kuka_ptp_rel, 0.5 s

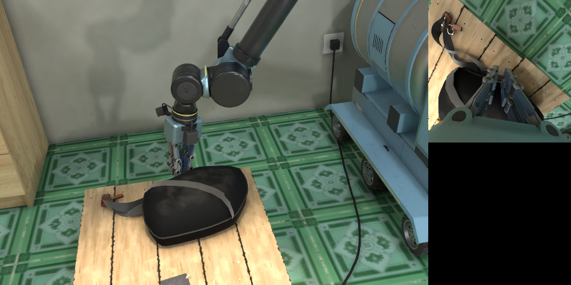R joints 97 78 147 3 80 -122, 149 -870 307, 1 -18 -98, -42 89 -17, 14. Camera 1126 -877 1053, -82 9 -57, 15 99 -6

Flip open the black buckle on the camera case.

PTP_REL {A1 0.54, A2 0.80, A3 -0.68, A4 0.10, A5 0.03, A6 -0.55}
